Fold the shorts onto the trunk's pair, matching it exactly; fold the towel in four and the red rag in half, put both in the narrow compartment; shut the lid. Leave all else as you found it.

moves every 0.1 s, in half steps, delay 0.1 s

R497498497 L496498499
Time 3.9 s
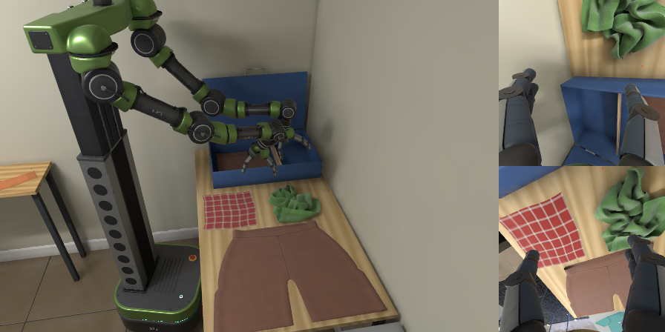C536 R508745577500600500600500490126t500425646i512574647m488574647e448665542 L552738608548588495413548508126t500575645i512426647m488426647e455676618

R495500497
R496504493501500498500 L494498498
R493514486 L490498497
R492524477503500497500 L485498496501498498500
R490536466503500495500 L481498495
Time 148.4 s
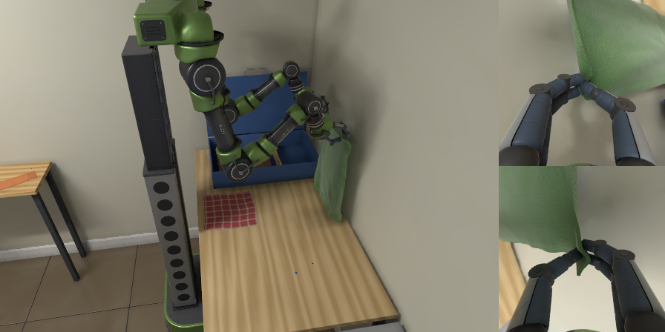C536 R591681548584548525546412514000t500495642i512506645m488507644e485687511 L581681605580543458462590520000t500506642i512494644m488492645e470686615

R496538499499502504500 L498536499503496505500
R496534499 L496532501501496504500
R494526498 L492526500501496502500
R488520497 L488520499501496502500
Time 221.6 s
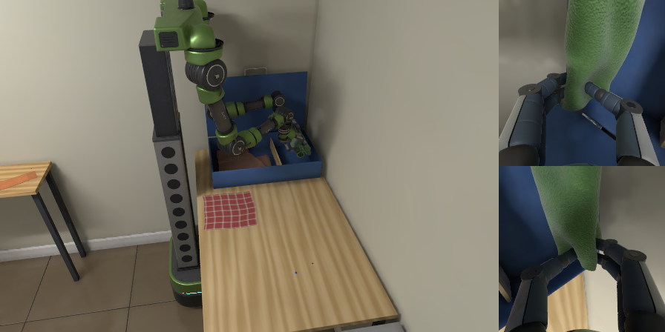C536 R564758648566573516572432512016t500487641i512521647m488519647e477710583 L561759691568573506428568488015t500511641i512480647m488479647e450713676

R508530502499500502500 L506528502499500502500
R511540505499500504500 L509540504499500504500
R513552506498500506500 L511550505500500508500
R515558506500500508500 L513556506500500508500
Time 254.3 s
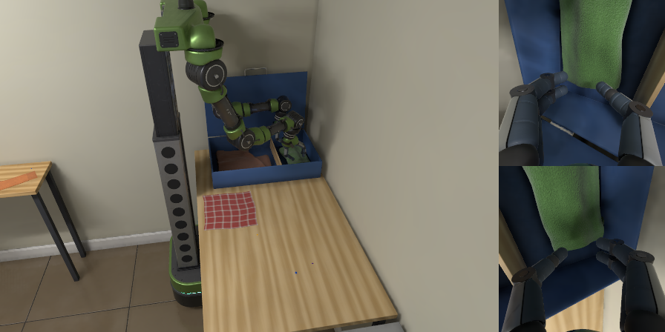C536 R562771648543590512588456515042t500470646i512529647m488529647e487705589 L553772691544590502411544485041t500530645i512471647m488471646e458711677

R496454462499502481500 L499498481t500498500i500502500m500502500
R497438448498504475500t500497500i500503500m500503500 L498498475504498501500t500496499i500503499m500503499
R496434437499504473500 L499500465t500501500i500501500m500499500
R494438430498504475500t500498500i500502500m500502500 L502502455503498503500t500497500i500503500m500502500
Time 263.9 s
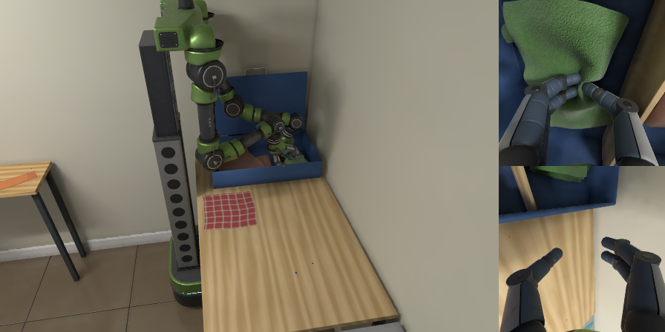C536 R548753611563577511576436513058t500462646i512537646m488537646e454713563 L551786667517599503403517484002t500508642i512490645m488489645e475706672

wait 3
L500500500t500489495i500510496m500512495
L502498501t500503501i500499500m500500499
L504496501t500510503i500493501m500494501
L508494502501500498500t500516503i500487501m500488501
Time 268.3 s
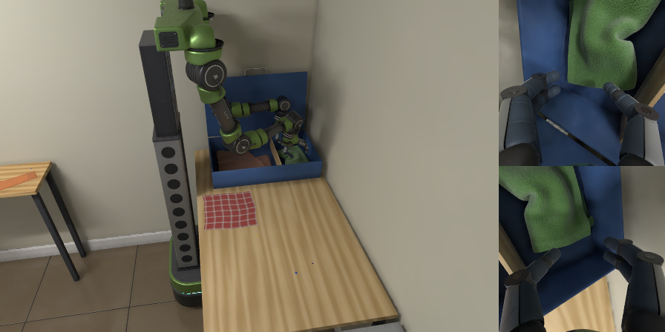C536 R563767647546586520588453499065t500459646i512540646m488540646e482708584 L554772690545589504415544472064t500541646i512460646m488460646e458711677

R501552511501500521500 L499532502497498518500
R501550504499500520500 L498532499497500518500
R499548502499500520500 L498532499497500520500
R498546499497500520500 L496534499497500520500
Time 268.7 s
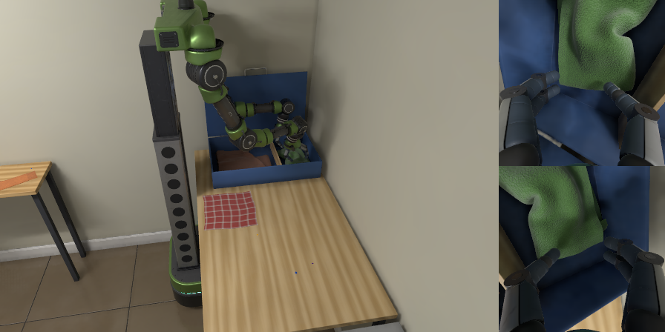C536 R563776649536591520593463498065t500458645i512541646m488540646e489705588 L553777690536593503411535471065t500542646i512459646m488459646e463710678

R497542497497500518500 L496532499497500518500
R497538497498500514500 L496530499498500514500
R497532497 L496526499
R496528499499500504500 L497524497
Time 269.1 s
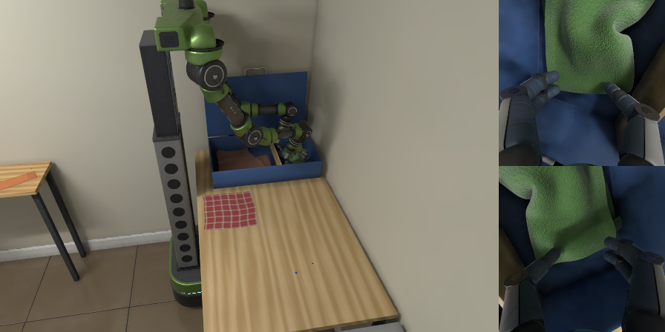C536 R563783649527594519596473499065t500458645i512541646m488540646e496701591 L553783690527596501408526470065t500542646i512459646m488459646e470708679

R498520499 L499520498
R496518499 L499516498
Rt500498500
R499512498 L498506499
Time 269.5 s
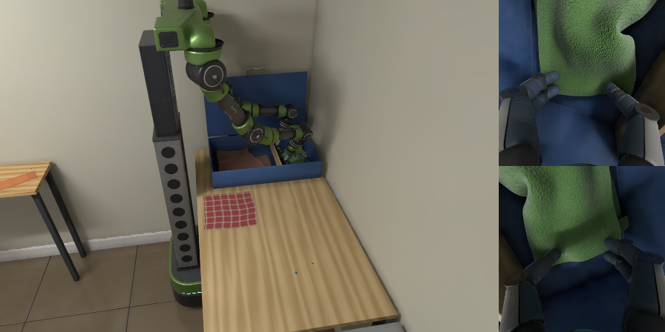C536 R563785649526595519597474499063t500460645i512541646m488540646e498699593 L553786690526597501408525470064t500541645i512459646m488459646e472707680

Rt500496501 Lt500502500
Rt500495501
Rt500494501
Lt500503500
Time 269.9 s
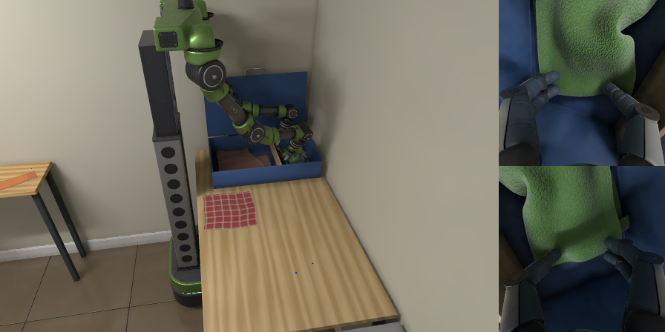C536 R563785649525595519597475499063t500460645i512541646m488540646e499699593 L553786690526597501408525470064t500541645i512459646m488459646e472707680

hold
Rt500494501
hold
Rt500493501 L499504502t500504501
R497508495t500493502 L499504504502502499500
R498508493 L500504506504504499500
R496510491 L499504510506504500500
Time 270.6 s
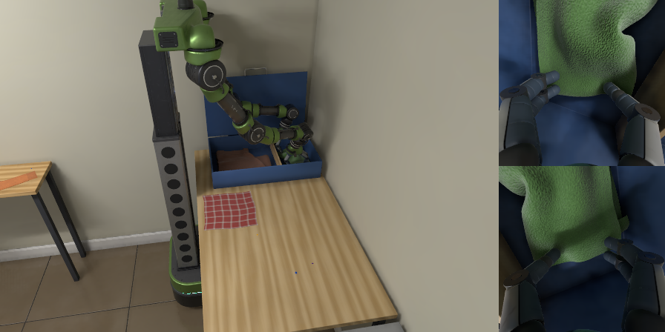C536 R563785649525595519597475499065t500459645i512541646m488540646e499699593 L553786690526597501408525471065t500542645i512459646m488459646e472707680

R497510489 L499504512508506500500
R497510487 L500504515508506500500
R498510485t500494500 L500504515510506501500
R498510483 L502504515510506501500
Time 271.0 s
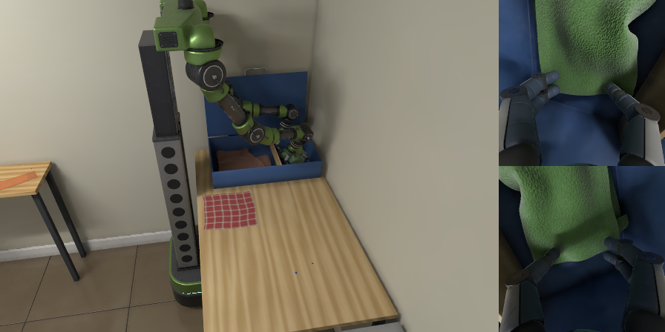C536 R563785649525595519597475498066t500458646i512541646m488540646e499699592 L553786692525597503407525474066t500543646i512459646m488459646e473707680

R496510482 L502504515510506501500
R496510484 L500504515509506498500
R495510486t500496500 L501504513509506498500
R497510489 L499504510t500501500
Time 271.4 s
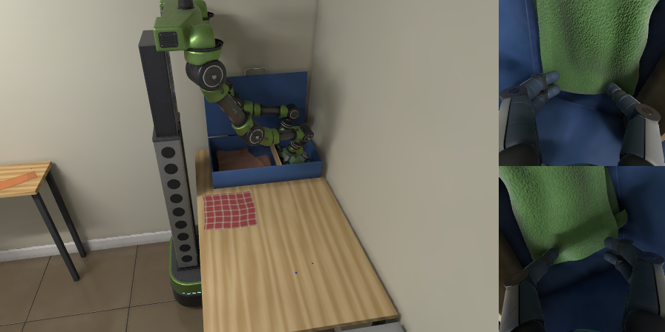C536 R564785647525595519597475498067t500456646i512541646m488540646e498700591 L554786694524597507406525478067t500543646i512459646m488459646e474706680

R497510489t500497500 L500504508
L498504506504502499500
Rt500498500 Lt500500501
hold
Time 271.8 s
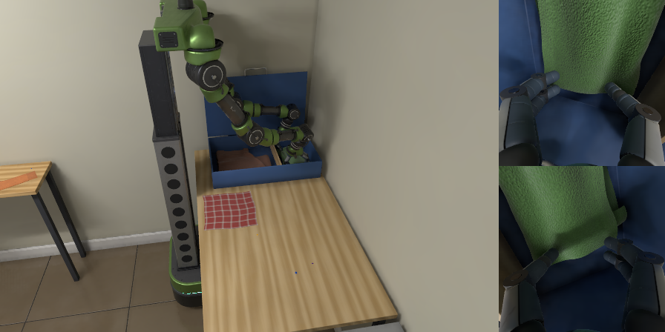C536 R564785646525595519597475498068t500456646i512541646m488540646e498700591 L554786695524597509405525480067t500543645i512459646m488459646e474706680

Rt500499500
hold
Rt500499500 Lt500500499
hold
R497502495t500500501 L499500502
R497488495e498484499 L500486500e498484499
R497470495e498466499 L498466499t500500501e498466499
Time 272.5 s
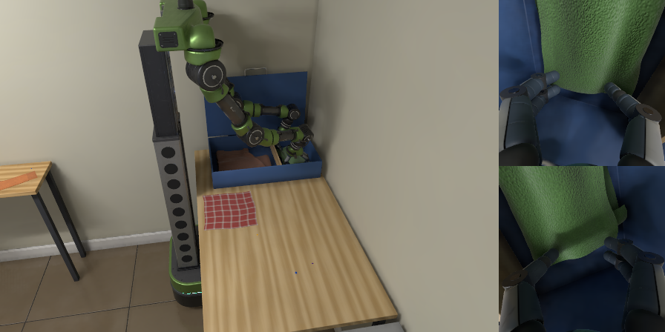C536 R563785646525595519597475498067t500457645i512541646m488540646e497700591 L554786696524597509405525480066t500543645i512459646m488459646e474706680

R499452496e498450499 L498448499e498450499
R499440498t500501500e498444499 L496438499t500499501e498444499
R497440497e500442500 L496440499e502442501
R496454499e503448503 L498454499e504448501
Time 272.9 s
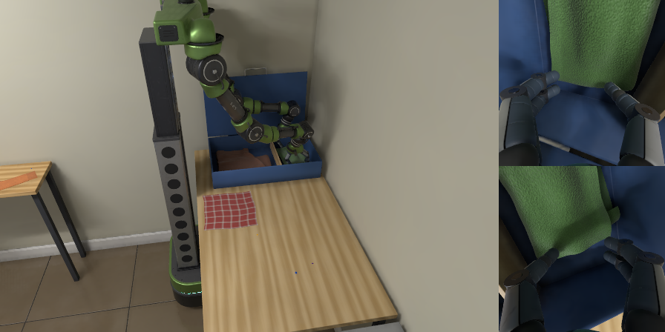C536 R564779645526595518597474498067t500457646i512541646m488540646e497695590 L554780696524597510405526480066t500543646i512459646m488459646e474701680

Re505464503
hold
R501496498
L499498498
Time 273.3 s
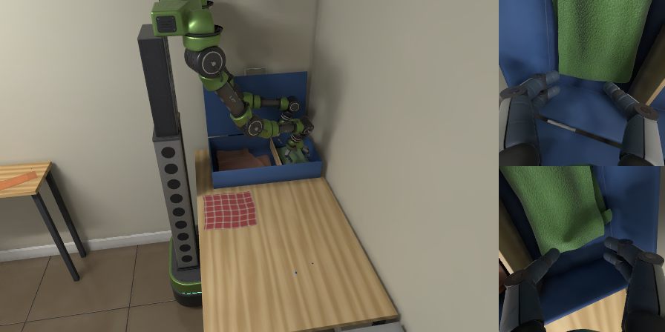C536 R563774645526595518596474499066t500457646i512541646m488540646e497688591 L554774696525596510405526481065t500542646i512459646m488459646e474694680

hold
hold
R497488497500498494500t500501499 L497492497499498496500t500501499i500499500
R495476495499498487500t500500499 L495484495499494489500m500499500
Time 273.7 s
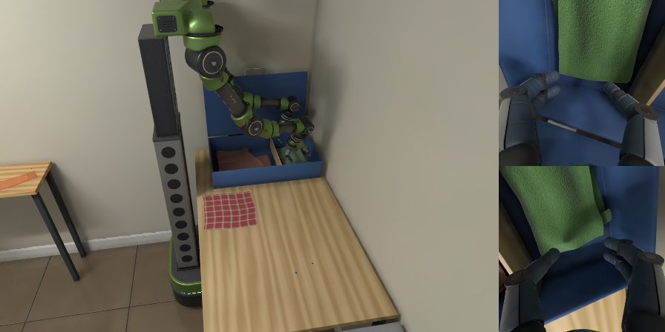C536 R564774645526595518596473499066t500457646i512541646m488540646e496689590 L554774696525596510405526481065t500542646i512459646m488459646e474694680

R492460490500496477500t500504499i500497500m500497500 L496474493499488481500
R490448485499494471500t500501500i500499500m500499500 L494464490498482475500t500501500i500499500
R489442479498492467500t500504500i500497500m500497500 L493462488498476475500
R488442476498492467500t500501500i500499500m500499500 L493464486496474474500i500499500m500499500
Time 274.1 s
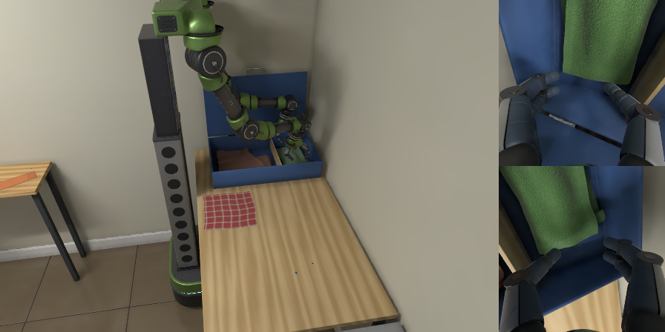C536 R563769644535592519594465501062t500460645i512539646m488539646e490692587 L554771695531594511409533476067t500543645i512459646m488459646e468696679

R484450467496494470500 L497472487495472478500
R480460458494496476500i500499500 L500482485494472482500t500501500i500498500m500498500
R472466443491498479500 L504486486493470486500
R465470431491498481500t500501500 L502490484492468490500
